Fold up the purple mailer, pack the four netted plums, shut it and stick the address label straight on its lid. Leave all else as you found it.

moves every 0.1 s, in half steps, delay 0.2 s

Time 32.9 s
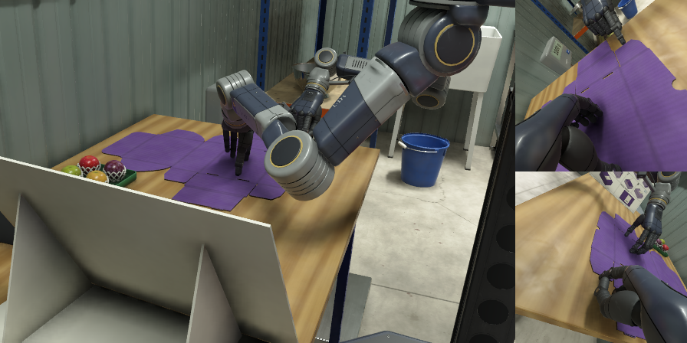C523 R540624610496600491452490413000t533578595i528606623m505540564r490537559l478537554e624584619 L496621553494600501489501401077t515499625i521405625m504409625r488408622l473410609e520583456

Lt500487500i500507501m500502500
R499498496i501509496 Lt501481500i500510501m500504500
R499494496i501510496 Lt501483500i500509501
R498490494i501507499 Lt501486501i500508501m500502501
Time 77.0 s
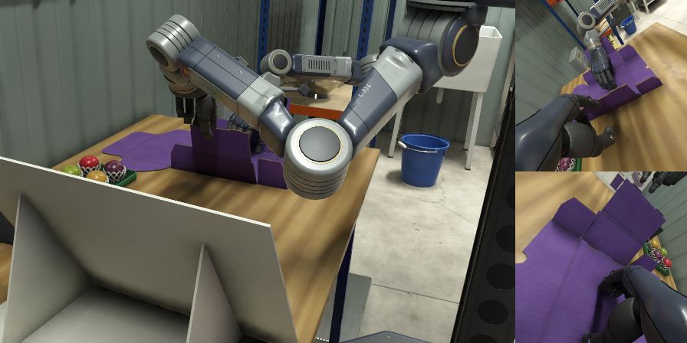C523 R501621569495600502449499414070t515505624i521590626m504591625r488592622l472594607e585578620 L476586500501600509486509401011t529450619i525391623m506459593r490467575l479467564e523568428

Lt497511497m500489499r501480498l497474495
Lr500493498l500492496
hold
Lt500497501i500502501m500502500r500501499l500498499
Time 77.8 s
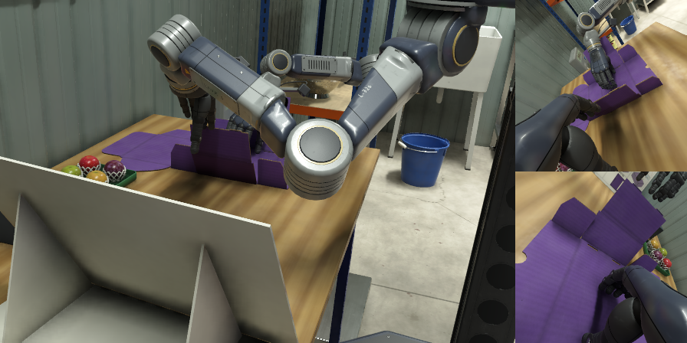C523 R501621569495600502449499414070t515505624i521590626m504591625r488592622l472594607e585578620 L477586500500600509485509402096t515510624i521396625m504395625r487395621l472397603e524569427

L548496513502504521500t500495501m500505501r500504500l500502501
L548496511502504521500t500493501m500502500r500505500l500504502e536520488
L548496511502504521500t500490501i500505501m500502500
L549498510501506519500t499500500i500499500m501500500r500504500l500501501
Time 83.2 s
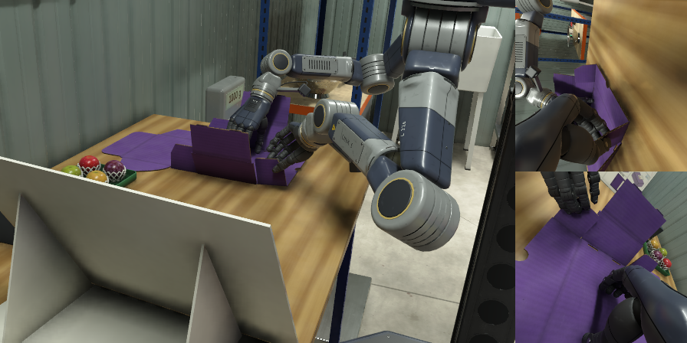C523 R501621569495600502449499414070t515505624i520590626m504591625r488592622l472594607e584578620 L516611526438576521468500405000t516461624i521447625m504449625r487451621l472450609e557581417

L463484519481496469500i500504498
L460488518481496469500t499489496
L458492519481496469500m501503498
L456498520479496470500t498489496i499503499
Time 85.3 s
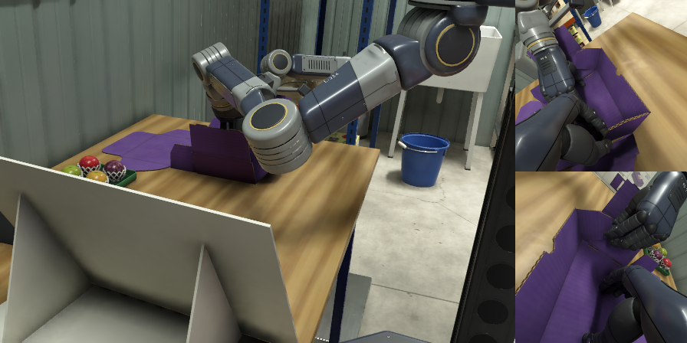C523 R501621569495600502449499414070t515505624i520590626m504591625r488592622l472594607e585577620 L496609535506598483468486406002t516463624i520446625m504446626r487450621l472448609e511568451

L504498499501500504500m500491500r500491500l500486500
L504480500501500504500i500491500m500491500r500489500l500489500
L503454501t500502500l501495500
L486438503501502502500t500504500i501493500m500494500r500489500l501492500
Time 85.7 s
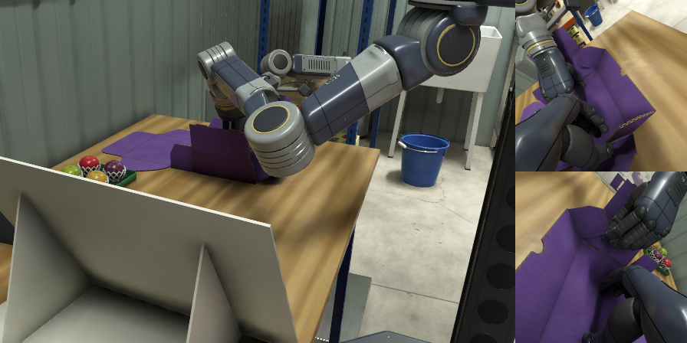C523 R501621569495600502449499414070t515505624i520590626m504591625r488592622l472594607e585577620 L497609535503599485469486406018t516471624i520439625m504438626r488442621l471438609e512569449

L465440510503502503500t500501500i501497500m500498500r500495500l501496500
L440458516508500503500t499503500i500496500m500496500r500494500l500494500e477468518
L418482522510500504500t499500500i500500501m500500499r500499500l500499500e481474523
L406496525513500506500t500502500i500498500m500498500r500498500l500497500e483482533
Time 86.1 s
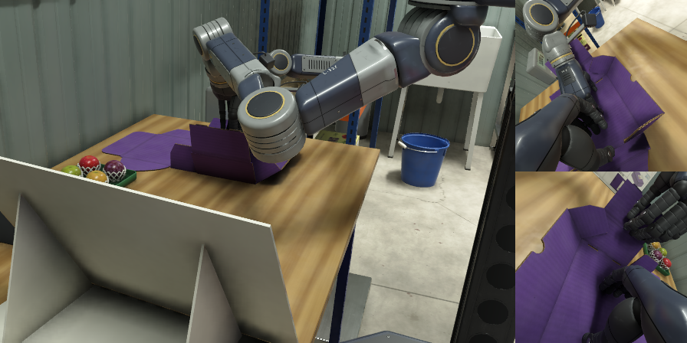C523 R501621569495600502449499414070t515505624i520590626m504591625r488592622l472594607e585577620 L491596536500599487468488406026t516474624i521433625m504433626r488433621l472431610e508564451

L403500526514500507500t500501500i500501500m500499500r500500501l500499500e485484538
L405500526514500507500t500502500i500498500m500498500r500498500l500498500e486484545
L405500526512502508500r500499500e484476552
L429500518509502507500
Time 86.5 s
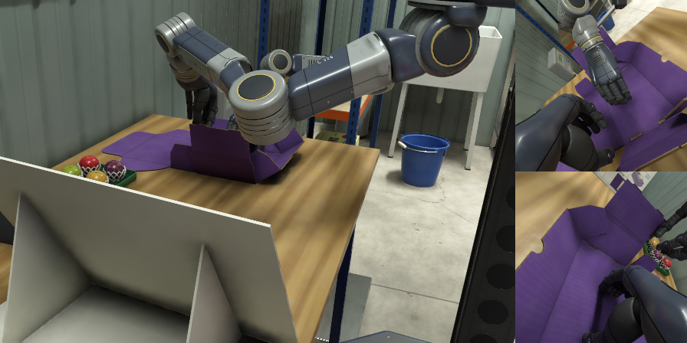C523 R501621569495600502449499414070t515505624i520590626m504591625r488592622l472594607e585578620 L471595542496600497469496405029t515475624i521432625m504431625r487431622l472428610e504559457

L471500508
hold
hold
L500500500500498500500
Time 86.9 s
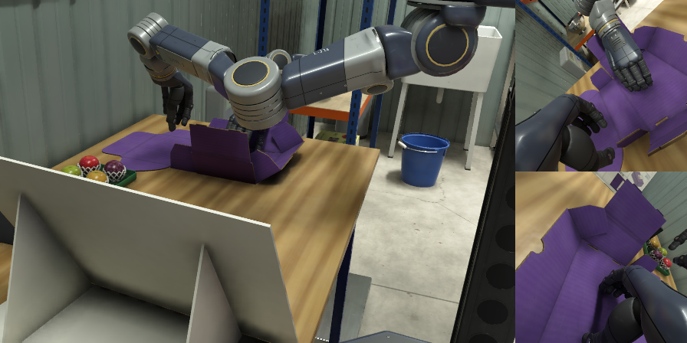C523 R501621569495600502449499414070t515505624i520590626m504591625r488592622l472594607e585578620 L459595545493600502468500405031t515476624i521430626m504430625r487430621l472428610e502555465

hold
L500508500t500499500i500501500m500501500r500501500l500501500
L499534503
L497556503m500499500r500502500l500502500
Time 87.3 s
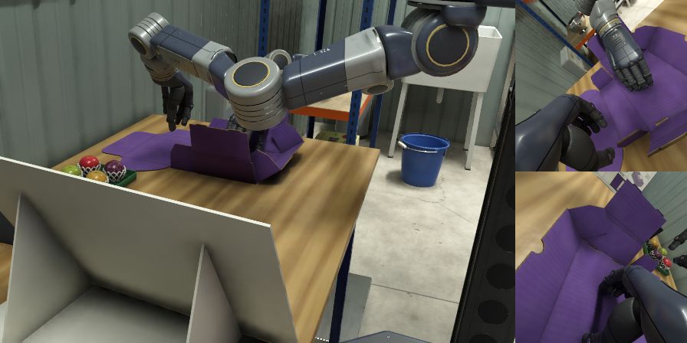C523 R501621569495600502449499414070t515505624i520590626m504591625r488592622l472594607e585578620 L459595545493600502469500405031t515476624i521430626m504430625r487430621l472428610e502555465

L499558503500502500500t500494499i500503499m500501500
L500550500t500497500i500504500m500503500r500503500l500503500
L500544500t500496499i500503499m500501500
L501540502t501490498i500506499m500503500
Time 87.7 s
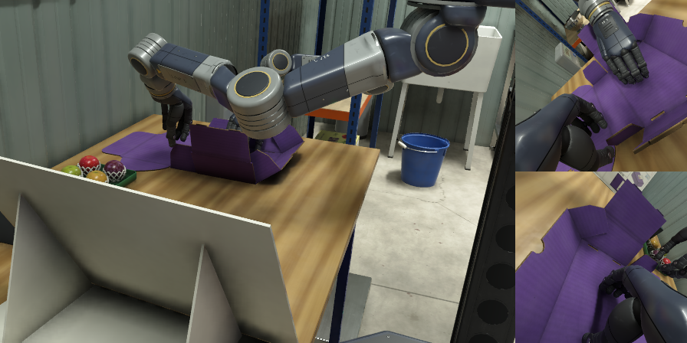C523 R501621569495600502449499414070t515505624i520590626m504591625r488592622l472594607e585578620 L458606545493600502468500405026t515473624i521432625m504431625r487432621l472429610e503560466

L500524500t500498500i500501500m500501500
Lt501494499i500503500m500502500
Lt499506501i500497501
Lt500500501i500503500m500504500r500505500l500506500
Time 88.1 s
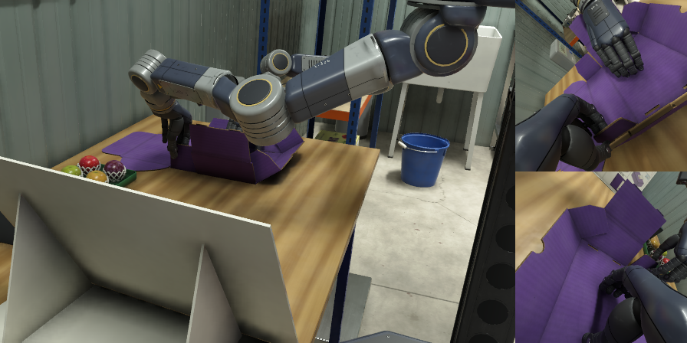C523 R501621569495600502449499414070t515505624i520590626m504591625r488592622l472594607e585578620 L458613545493600502468500405017t515467623i521436625m504434625r487434621l472431610e505563468

Lt499500501i500503500m500504500
Li500504500m500505500r500505500l501506500
Lt500496500i500504500m500505500r500505500l501506500
Lt500496500i500504500m500505500r500505500l500506500
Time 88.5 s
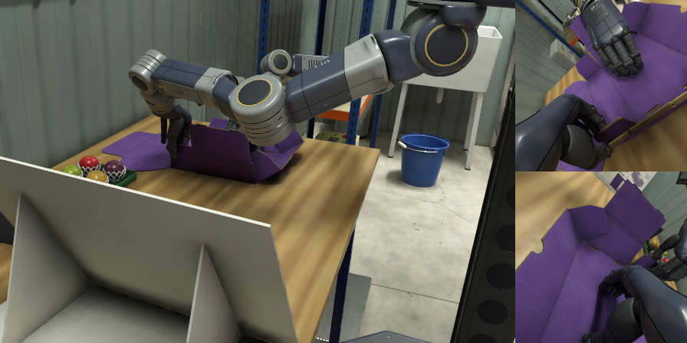C523 R501621569495600502449499414070t515505624i520590626m504591625r488592622l472594607e585578620 L458613545493600503468500405014t515467624i521439625m504438625r487438621l472437610e505563468

Lt500496500i500504500m500505500r500505500l500506500
Lt500496500i500504500m500505500r500505500l500506500
Lt500496500i500504500m500505500r500505500
Lt500496500i500505500m500505500r500504500
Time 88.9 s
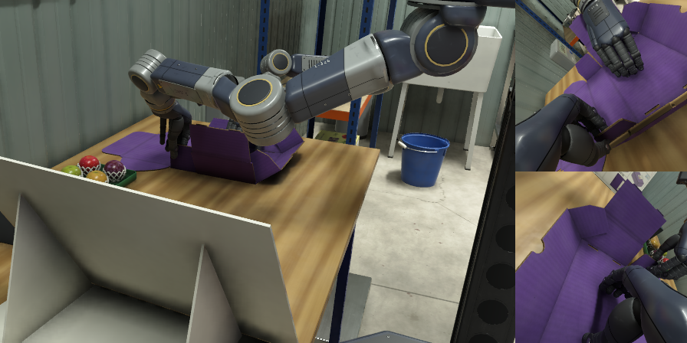C523 R501621569495600502449499414070t515505624i520590626m504591625r488592622l472594607e585578620 L458613545493600503468500405005t515463624i521443625m504444625r487444622l472444610e505563468

Lt500499500i500503500m500501500r500504500l500502499
Lt501491497i500503499m500502499
Lt502483493i499506496m500503497l500501500
Lt502479491i499509496m500505497
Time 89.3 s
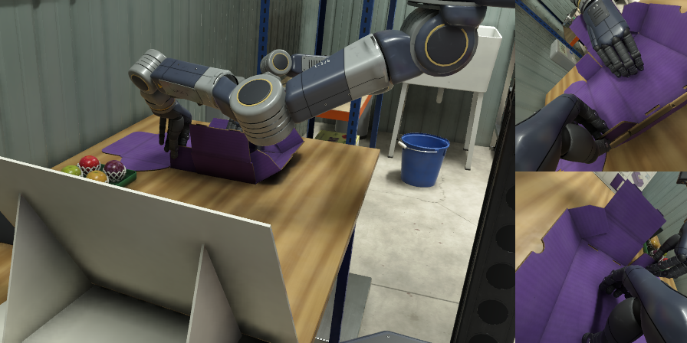C523 R501621569495600502449499414070t515505624i520590626m504591625r488592622l472594607e585578620 L458612545493600503468500405001t515463625i521447626m504446626r487449622l472448609e505563468

Lt502482493i499510496
Lt502483493i499511496m501508497r500501500l500501500
hold
Lr500501500
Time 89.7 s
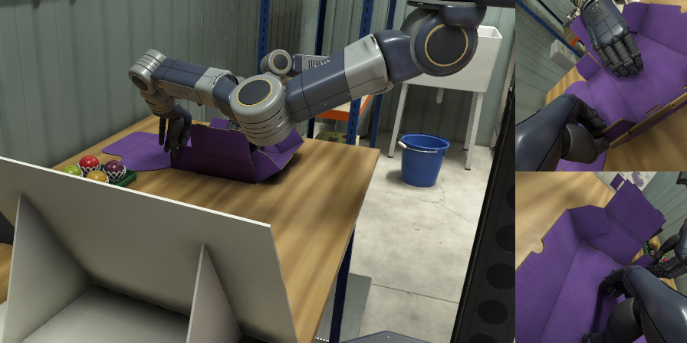C523 R501621569495600502449499414070t515505624i520590626m504591625r488592622l472594607e585578620 L458612545493600503468500405000t515459624i521446625m504446626r487451622l472449609e505563468

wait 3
L501500497
hold
hold
L503498501499500503500
L511492500502500514500t502485494i500510496e505504470
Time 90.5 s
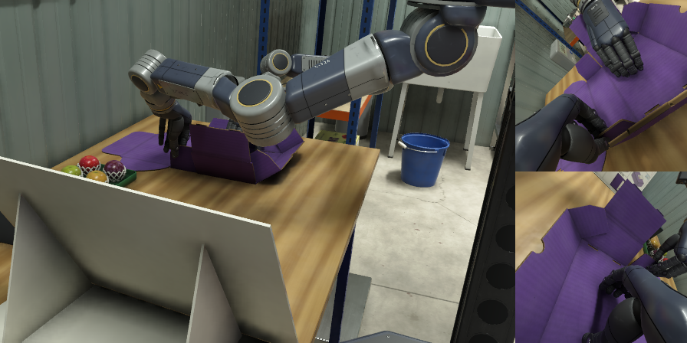C523 R501621569495600502449499414070t515505624i520590626m504591625r488592622l472594607e585578620 L458613545493600503468500405000t515459624i520446625m504446626r487451622l472449609e505563467

L521486498503500529500t501487495i500509496m500507496
L528484495503500535500t501488496i500508497m500506497
L531486496504502537500t501489496
L531488496506502536500i499507498
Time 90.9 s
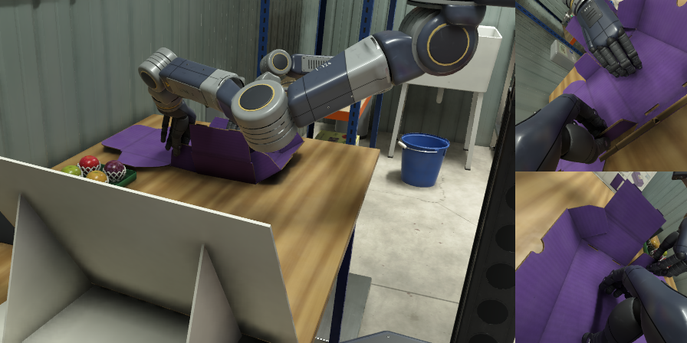C523 R501621569495600502449499414070t515505624i520590626m504591625r488592622l472594607e585577620 L460611545482598504468498405000t515459624i521446625m504446626r487451622l472449609e506565461

L531488496506502536500t501489496
L531490496504504537500m500505498
L535494495504504537500
L542496492502504536500t501490497e535526464
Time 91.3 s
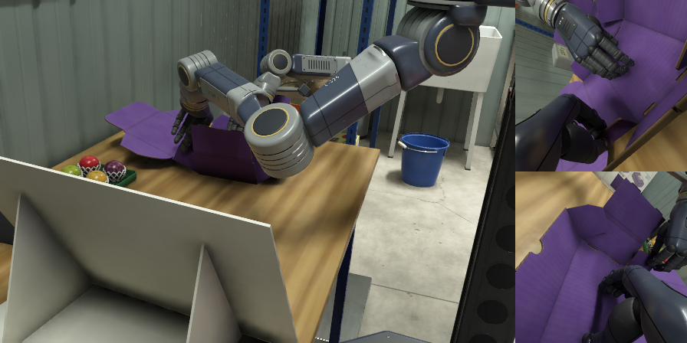C523 R501621569495600502450499414070t515505624i521590626m504591625r488592622l472594607e585577620 L465608544455589507469492405000t515460624i521446626m504446625r487451622l472449609e513571450

L548498491499506535500
L554506489496506527500m500504498
L555514486495502519500
L552524485497502514500t503488496m500502499
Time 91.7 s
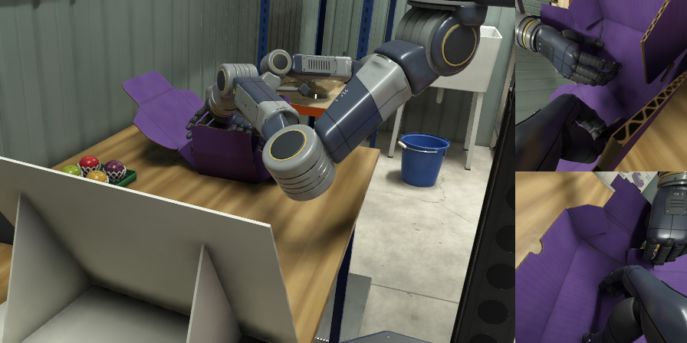C523 R501621569495600502450499414070t515505624i521590626m504591625r488592622l472594607e585577620 L472607543433573511468485406000t514461624i521446626m504447625r487451622l472449609e521577442

L547528488500502511500
L529520492
hold
Lm501501500r500502499
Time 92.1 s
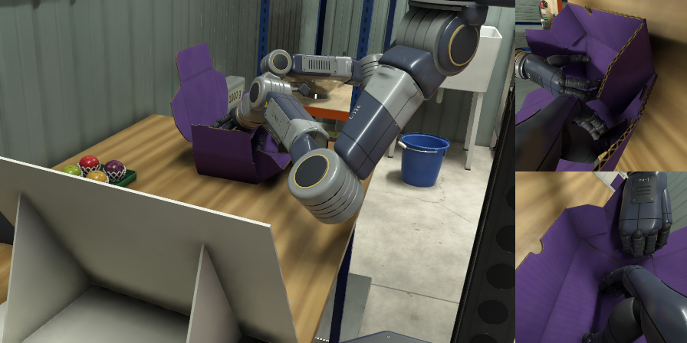C523 R501621569495600502450499414070t514505624i521590626m504591625r488592622l472594607e585577620 L481609540425565511469480407000t514461624i520446626m503448625r487451622l472449609e531584438

hold
R503516503l501499501 L503504501
R504484500502502499500i500502500m500501500e499490509
R507448497502508499500e496478517
R512428497500520500500t500498500l500501500e506480519
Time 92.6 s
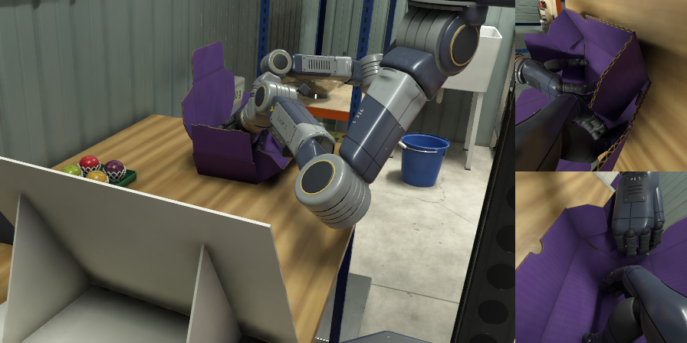C523 R501621569495600502450500414070t514505624i521590626m504591625r488592622l472594607e585577620 L483611539424564511469480407000t514461625i520446626m504448625r487452621l472449609e532585438

R520432501500530500500t500499500i500501500r500499500l499500500e516488517 Li500507497r501500500
R522446502500536500500i500499500m500499500e519494514
R521456504500538500500t500501500i500498500m500498500r500498500l500499500e519496510
R519462505500538500500t501505500i500499500e516496507
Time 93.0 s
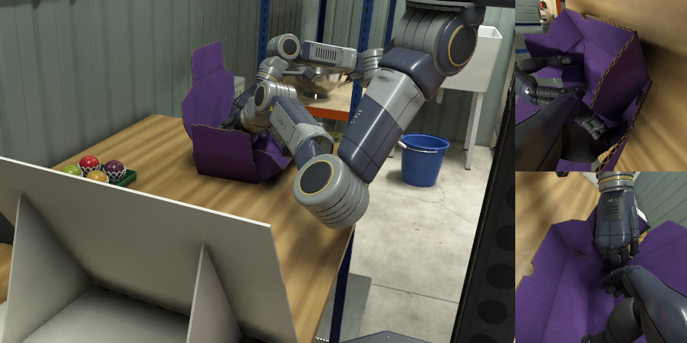C523 R503608569496600503438500421075t515502625i521592626m504592625r488592622l473593608e586574624 L483611540424564511469480407000t514461624i521446626m504448625r487452621l472449609e532585438

R517466506500536500500t500502500i500499500
R515472511501536497500t500505500i500498500m500498500
R510476513500536496500t500499500i500499500m500499500l499503499
R507480517500536494500
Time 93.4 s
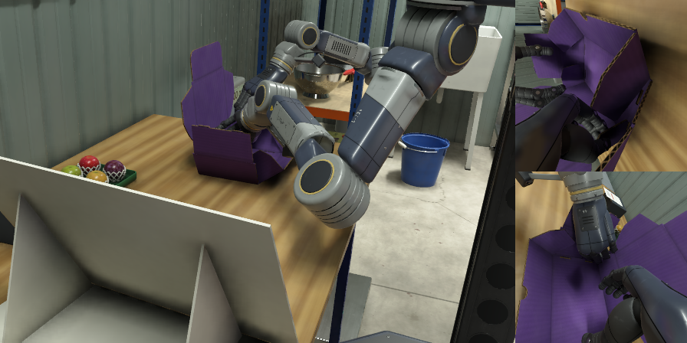C523 R507600570497600504418500442070t515505625i521591626m504590625r488591622l473589609e590573626 L483611540424564511469480407000t515461624i521446625m504448625r488452621l472449609e532585438

R504486520501536493500
R500492522503536492500
R498494522501536493500
R497498525501536491500e484488502
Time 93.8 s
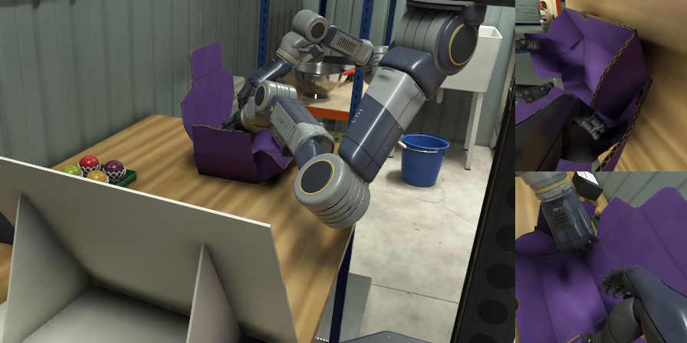C523 R509595574503600505406504467069t515505625i521589626m504589625r488590622l473589609e589572626 L483611540424564511469480407000t515461624i521446625m504448625r488452621l472449609e532585438

R496500527503536490500
R496502527503536490500 Lt503488496r499499500
R495504526501536491500
R492514527501532491500
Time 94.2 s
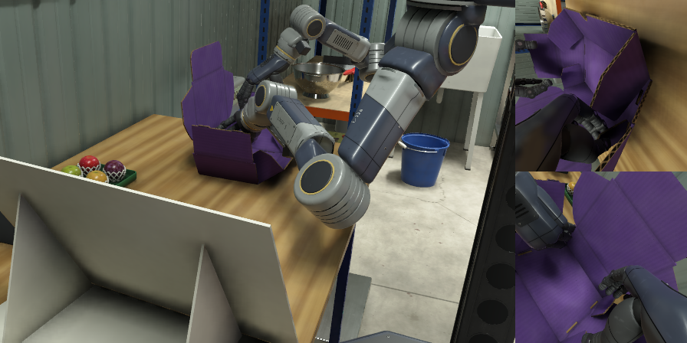C523 R508595580511599504401511494070t515505625i521589626m504589625r488590622l473589609e585570626 L483611540424564511469480407000t515461624i521446625m504448625r488452621l472449609e532585438

R488522524501524493500 Lm500501500r500501500
R493516514503514497500
hold
R502500499500500500500
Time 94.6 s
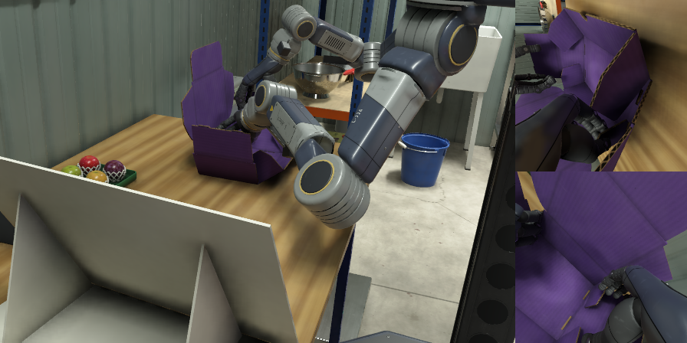C523 R506598586518598502403517518070t515505625i521589626m504589625r488590622l473589609e582570625 L483611540424564511469480407000t515461624i521446625m504448625r487451621l472449609e532585438

hold
R500500500
R499510498500498500500
R500520496500496500500
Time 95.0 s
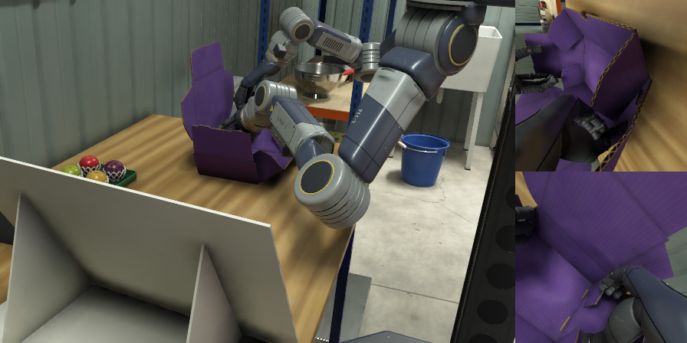C523 R506599586518598502404518520070t515505625i521589626m504589625r488590622l473589609e582570624 L483611540424564511469480407000t515461624i521446625m504448625r487452621l472449609e533585438

R503524497
R502520499
hold
R503510501m500504502
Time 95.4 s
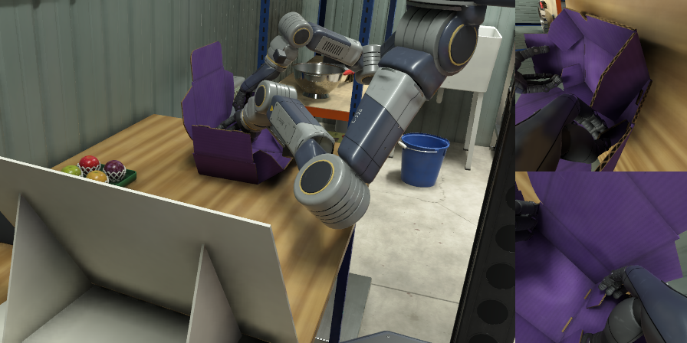C523 R506602586518598502403517518069t515505625i521589626m504588625r488590622l473589609e583572624 L483611540424564511469480407000t515461624i521446625m504448625r487452621l472449609e533585438

R503508501m500505502
Rm500506502
Rm500507502
Rm500508502 Lt502492497i500506498m500501499
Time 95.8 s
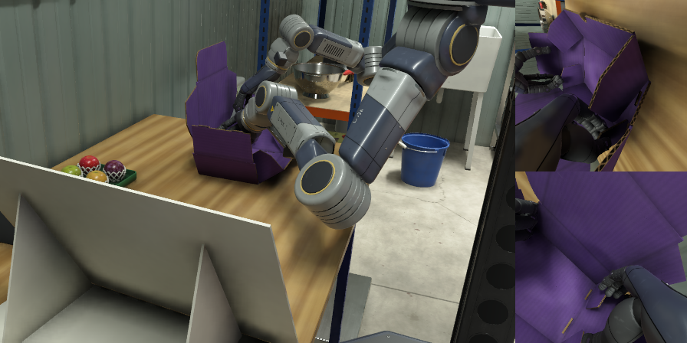C523 R506603586517599502403516518068t515505625i521589626m504585624r488590622l473589609e583573623 L483611539424564511469479407000t516460624i521446625m504448625r487452621l472449609e533585438

Rm500509502 Lt501497499i500502499m500501500
L501502497t500501500i500499500m500499500r500499500l500499500
Rm499510502 Lt500502500i500498500m500497500r500497500l500497500
Rm499511502 L502500499t500500499i500499500m500499500r500499500l500499500
Rm499512502 L504498499500498500500t500501500i500498500m500498500r500498500l500498500
